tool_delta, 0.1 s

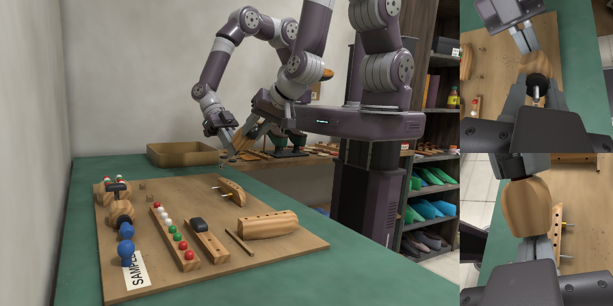R 19 159 845, 46 71 -54, -76 0 -65, 7. L 62 97 793, -45 71 54, 89 38 25, 29. Base. Camera 298, 1 19 98, 100 -3 0

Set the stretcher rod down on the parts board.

R500500500500500501493 L500500499502500500514 B500500500
